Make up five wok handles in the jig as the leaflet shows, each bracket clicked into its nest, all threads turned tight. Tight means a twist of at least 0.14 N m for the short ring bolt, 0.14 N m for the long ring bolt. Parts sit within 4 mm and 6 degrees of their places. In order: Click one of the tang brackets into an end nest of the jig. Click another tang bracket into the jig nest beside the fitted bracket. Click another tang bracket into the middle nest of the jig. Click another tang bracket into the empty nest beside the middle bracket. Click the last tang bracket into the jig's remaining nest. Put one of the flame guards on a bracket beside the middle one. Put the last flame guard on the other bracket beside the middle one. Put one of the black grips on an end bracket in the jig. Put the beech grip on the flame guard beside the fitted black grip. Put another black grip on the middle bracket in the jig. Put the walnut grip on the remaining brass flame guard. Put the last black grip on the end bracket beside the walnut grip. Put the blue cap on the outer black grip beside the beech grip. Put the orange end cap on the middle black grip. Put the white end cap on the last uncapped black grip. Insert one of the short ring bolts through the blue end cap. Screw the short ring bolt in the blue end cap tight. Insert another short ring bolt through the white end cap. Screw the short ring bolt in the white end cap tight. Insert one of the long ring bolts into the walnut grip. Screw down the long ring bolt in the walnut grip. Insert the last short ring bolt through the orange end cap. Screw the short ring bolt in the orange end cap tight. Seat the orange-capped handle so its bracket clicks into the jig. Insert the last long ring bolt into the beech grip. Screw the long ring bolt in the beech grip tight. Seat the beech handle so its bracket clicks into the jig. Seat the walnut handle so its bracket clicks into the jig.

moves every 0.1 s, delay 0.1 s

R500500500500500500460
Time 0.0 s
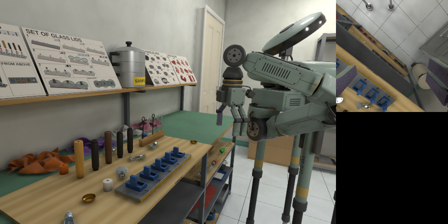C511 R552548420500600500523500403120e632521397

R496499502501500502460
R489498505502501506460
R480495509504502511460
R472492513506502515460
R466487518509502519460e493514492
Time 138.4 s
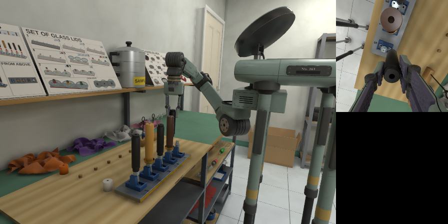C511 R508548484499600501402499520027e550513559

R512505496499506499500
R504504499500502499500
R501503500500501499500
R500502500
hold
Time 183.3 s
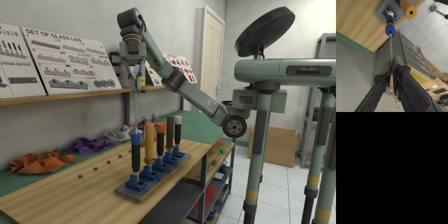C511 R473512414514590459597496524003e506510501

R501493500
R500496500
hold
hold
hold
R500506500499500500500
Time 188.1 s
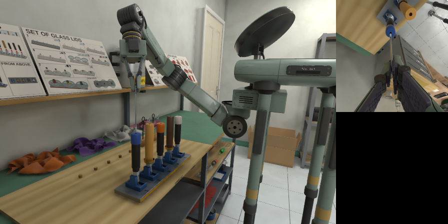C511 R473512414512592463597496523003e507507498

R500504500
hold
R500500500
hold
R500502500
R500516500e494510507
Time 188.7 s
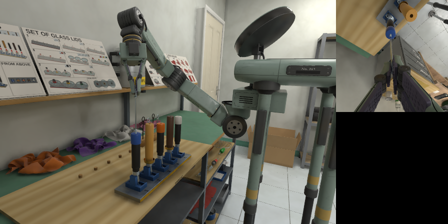C511 R473514414512592463597496524003e507508499

R500531500
R499542501
R500546501
R500544500
R500536500
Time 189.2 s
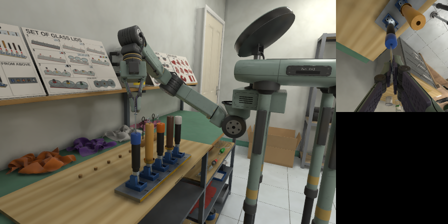C511 R473531414512592463597497523003e503517507

R500525500
R500515500
R501507500
R500502500
hold
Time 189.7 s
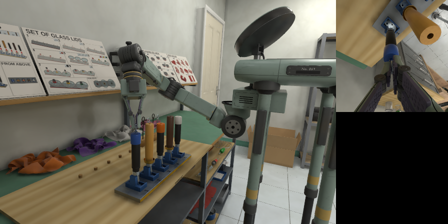C511 R474543414512592463597497523003e502522512

hold
R500502500502496501510
R500502499504492501503
R500502499508486503500
R500502499510480505500e496496473
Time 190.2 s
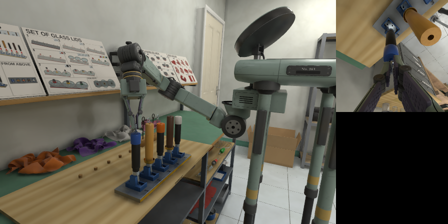C511 R474543414513593466596497529008e501522510

R501499499512475508500
R501499499512472510500
R501499499511473510500
R500499499509475510500
R500498499507479509500
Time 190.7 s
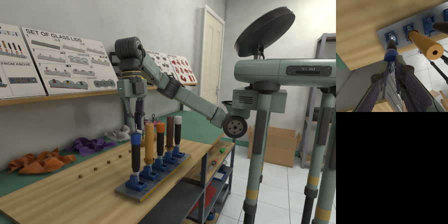C511 R474544413509599491574499567012e500518496

R500499499505488506500
R501499499503509503500
R501499500501530501500
R500499500500540500500e505492502
R500499500500541500500
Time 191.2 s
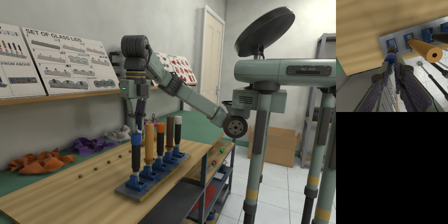C511 R474543413500600500577500564009e503514493

R500500500500542500500
R500500500500539500500
R500500501500525500500
hold
R499500500500501500500
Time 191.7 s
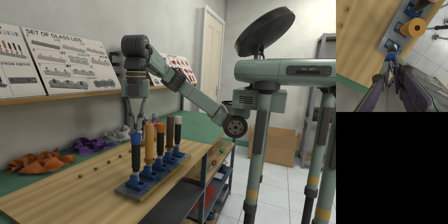C511 R474543413500600500600500501008e506509493

hold
hold
R500500500500492500527
R500500500500483500500
R500500500500473500500
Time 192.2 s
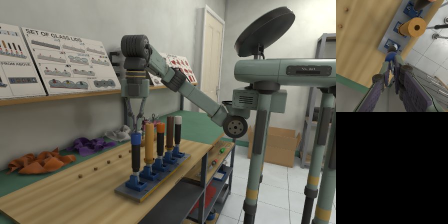C511 R474543413500600500600500508010e505510493

R500500500500465500500e492512499
R500501500500456500500
R500501500500449500500
R500500500500446500500
R500500500500445500500
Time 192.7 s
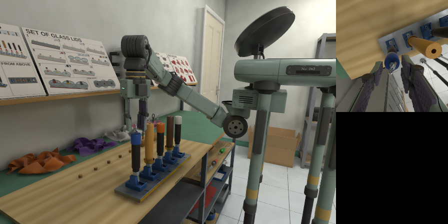C511 R474543413500600500572500569035e502515493

R500500500500447500500
R500500500500446500500
R500500500500445500500e494513495
R500500500500446500500
R500500499500446500500e497506497
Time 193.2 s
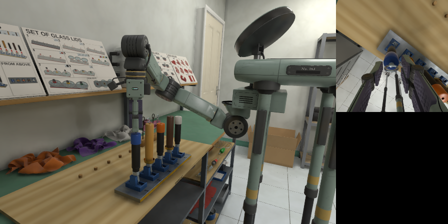C511 R474543413500600500477500597035e498521491

R500500500500446500500e499500498
R501500500500445500500e501498501
R500500500500447500500
R500500500500446500500e500500500
R500500500500446500500
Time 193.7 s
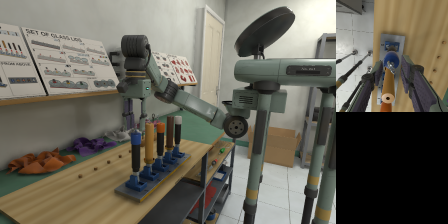C511 R474543413500600500405500530035e498523490

R500500500500447500500e501500502
R500500500500446500500e502498503
R500500500500445500500
R500500500500445500500e500501500
R500500500500446500500e501498501
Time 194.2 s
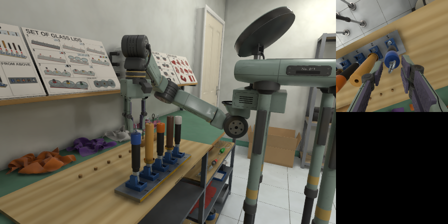C511 R474543413500600500425500434035e498523490

R500500500500446500500e500499501
R500500500500446500500e500500501
R500500500500445500500e500500500
R500500500500445500500e500500500
R500500500500446500500e500500500
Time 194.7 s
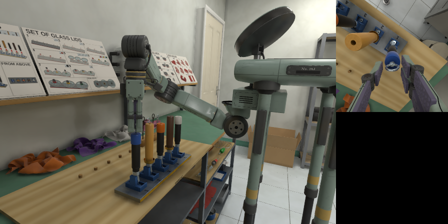C511 R474543413500600500518500402035e498523490

R500500500500446500500e500500500
R500500500500450500500e500500500
R500500500500468500500
R500500500500489500500
hold
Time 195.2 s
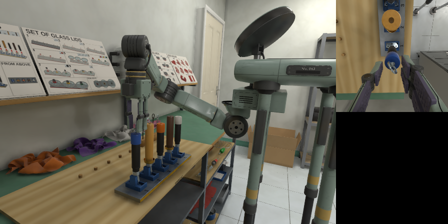C511 R474543413500600500588500453035e498523490

hold
R500500500500501500474
hold
hold
hold
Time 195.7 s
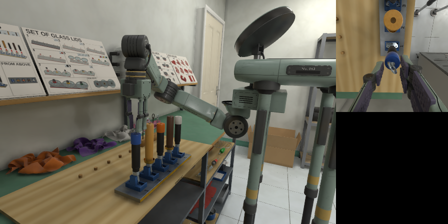C511 R474543413500600500588500453028e498523490

hold
hold
R499500500500503500500
R499500500500521500500
R500500500500541500500
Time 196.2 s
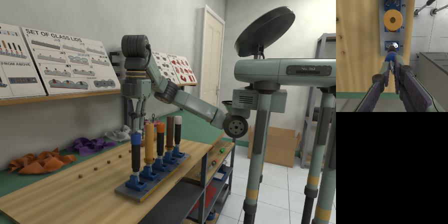C511 R474543413500600500585500448008e498522490

R500500501500550500500
R500500500500551500500
R500500500500552500500
R500500500500551500500
R500500501500552500500
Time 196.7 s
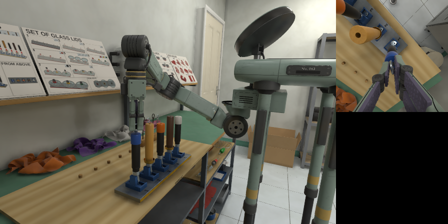C511 R474543413500600500518500402008e500518492

R500500500500551500500
R500500500500551500500
R500500500500552500500e504495502
R500500500500551500500
R500500500500552500500e499502501
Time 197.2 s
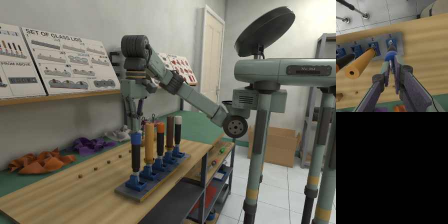C511 R474543413500600500429500430008e503512493

R500500500499551500500
R500500500499551500500e498503500
R500500500500551500500
R500501500500551500500e499501499
R500500500500551500500e498502499
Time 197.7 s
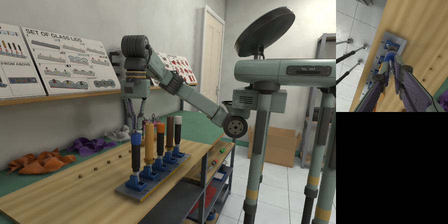C511 R474543413500600500404500529008e503512493

R499500500500552500500e500499500
R499500500500551500500e500500499
R500500500500552500500
R500500500500551500500e500501500
R500500500500551500500
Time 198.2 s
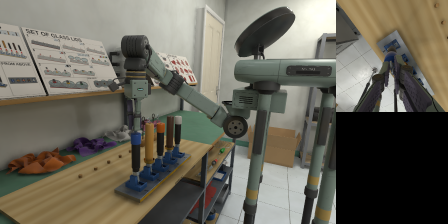C511 R474543413500600500462500593008e504512493

R500501500500551500500e498503499
R500500500500552500500
R500500500500552500500e499501500
R500500500500552500500e498502500
R500500500500551500500e500499500
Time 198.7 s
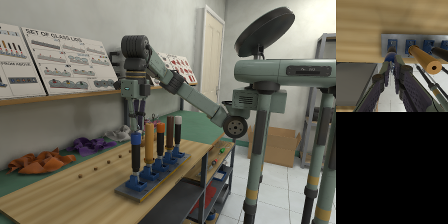C511 R474543413500600500555500583008e503512493

R500500500500551500500e500500500
R500500500500551500500
R500501500500548499500
R500500500500531500500
R499500500500511500500
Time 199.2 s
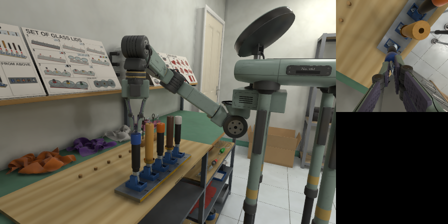C511 R474544413500600500600500504008e505510493

hold
hold
hold
R500499500500492500527
R500499500500483500500e496507500
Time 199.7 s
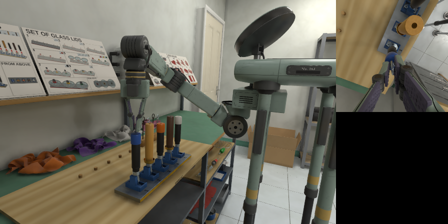C511 R474544413500600500600500494008e505509493

R500500500500473500500
R500501500500465500500
R501500500500456500500
R500500500500449500500
R500500500500446500500
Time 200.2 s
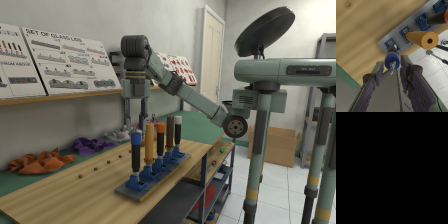C511 R474543413500600500587500549035e502514493

R500501500500445500500e492515496
R500500500500444500500
R500500500500445500500
R500500500500445500500
R500500500500445500500
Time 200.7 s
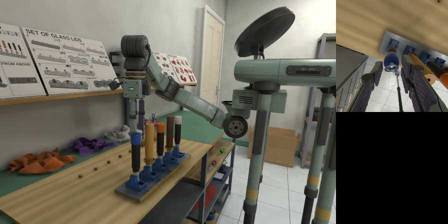C511 R474543413500600500503500600035e499521491

R500501499500444500500e498504499
R500500500500446500500
R500500500500446500500e501500502
R500500500500445500500
R500500500500446500500e501500502
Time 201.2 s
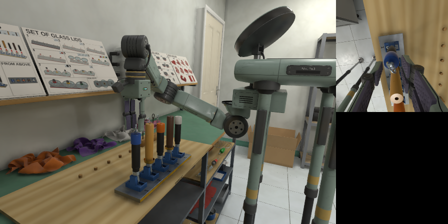C511 R474543413500600500414500552035e498523490

R500500500500446500500
R500500500500446500500e500500500
R500500500500444500500e501498501
R500500500500445500500e501498502
R500500500500446500500e500500501
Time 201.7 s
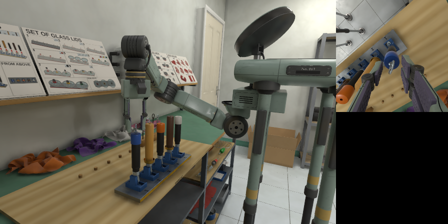C511 R474543413500600500412500452035e498523490

R500500500500444500500e500500500
R500500500500445500500e500500500
R500500500500446500500e500500500
R500500500500446500500e500500500
R500500500500446500500e500500500
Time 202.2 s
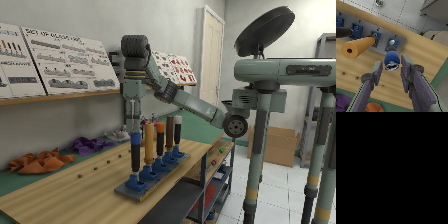C511 R474543413500600500497500400035e498523490

R500500500500445500500e500500500
R500500500500445500500e500500500
R500500500500449500500e500500500
R500500500500467500500
hold
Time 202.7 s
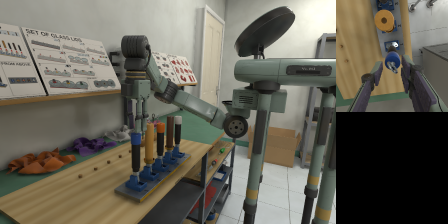C511 R474543413500600500584500445035e498523490

hold
hold
R500500500500500500474
hold
hold
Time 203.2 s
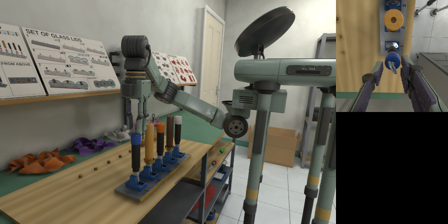C511 R474543413500600500588500453031e497523490

hold
hold
hold
R500500500500512500500
R500500500500533500500
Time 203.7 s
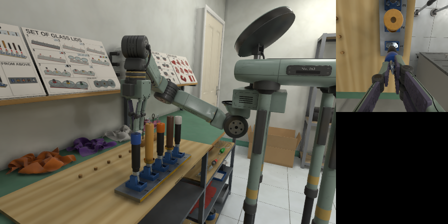C511 R474543413500600500587500451009e497523490

R500500501500547500500
R500500501500551500500
R500500500500552500500
R500500500500550500500
R499500500500552500500
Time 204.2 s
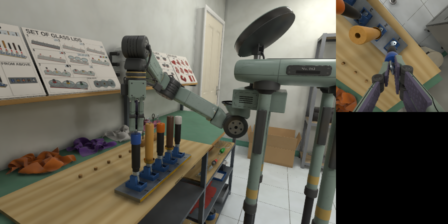C511 R474544413500600500518500402009e500519492

R500500500500552500500
R500500500500551500500
R500499500500551500500e505493502
R500499500500551500500e502497501
R500500500500551500500e501499501
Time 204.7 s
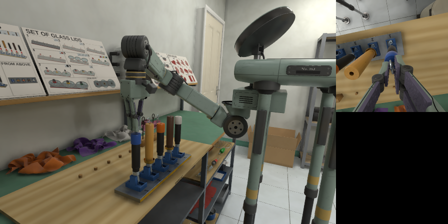C511 R474543413500600500422500437009e503513493

R500500500500552500500e500501501
R500500500500552500500
R500500500500551500500e500501501
R500500500499551500500e499502501
R500501500499552500500e497504500
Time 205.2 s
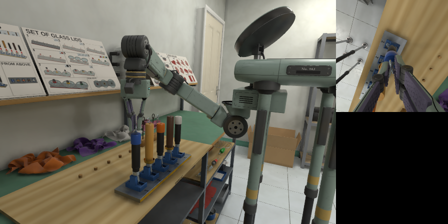C511 R474543413500600500402500520009e503512493

R500500500500551500500
R499500500500550500500e500499499
R499500500500552500500e500500499
R500501500500552500500e500500499
R500500500500552500500e499500500
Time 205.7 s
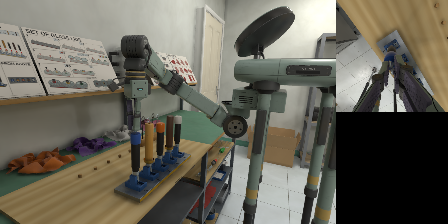C511 R474544413500600500461500592009e503513493

R500500500500552500500
R500500500500550500500e499501499
R500500500500552500500
R500501500500551500500e498503499
R500500500500552500500
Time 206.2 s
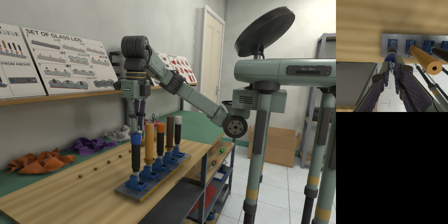C511 R474544413500600500556500583009e504512493

R500500500500550499500
R500499500500550500500e502497500
R500499500500552500500e500501500
R499501500500540500500
R499500500500519500500
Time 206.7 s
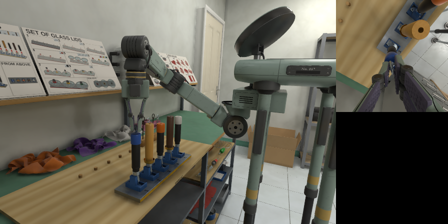C511 R474544413500600500600500503009e504511493

R500500500
hold
hold
R500500500500492500526
R500500500500483500500
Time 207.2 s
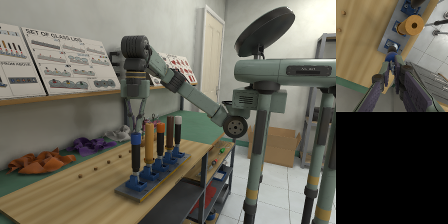C511 R474544413500600500600500496009e505510493

R500500500500474500500
R500500500500465500500
R500500500500456500500
R500501500500449500500e491515497
R500500500500446500500
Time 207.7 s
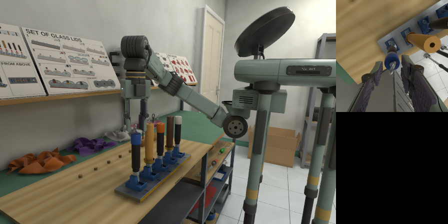C511 R474544413500600500582500557035e502514493

R500500500500444500500
R500500500500445501500
R500500500500446501500
R500500500500445500500
R500500500500445500500
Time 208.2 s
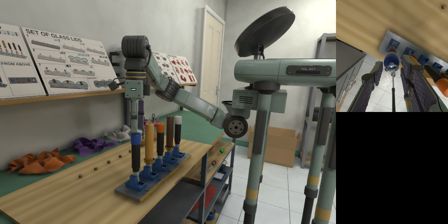C511 R474544413500600500492500600035e499521491

R500501500500444500500
R500500500500445500500e499501499
R501500500500445500500
R501500500500446500500e501499500
R500501500500445500500e501498500
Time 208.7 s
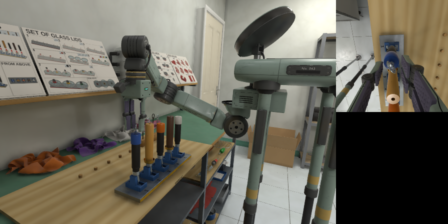C511 R474544413500600500410500543035e497524490

R499500500500445500500e501498500
R500500500500445500500
R500500500500445501500e500500500
R500500500500446500500e501497501
R500499500500446500500e501498500
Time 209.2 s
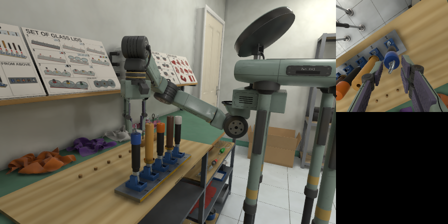C511 R474544413500600500418500443035e497523490

R500500500500446500500e500500500
R500500500500445500500e500500500
R500500500500446500500e500500500
R500500500500446500500e500500500
R500500500500446500500e500500500
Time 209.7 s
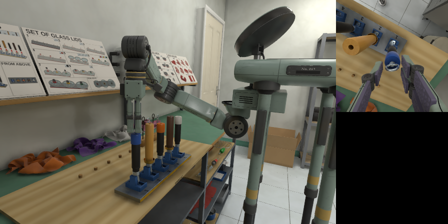C511 R474544413500600500506500400035e498523490

R500500500500444500500e500500500
R500500500500444500500e500500500
R500500500500450500500e500500500
R500500500500469500500
R500500500500490500500
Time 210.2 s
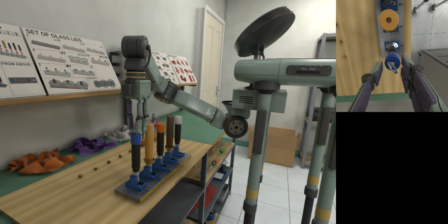C511 R474544413500600500586500449035e498523490

R500500500500498500500
hold
hold
R500500500500500500474
hold
hold
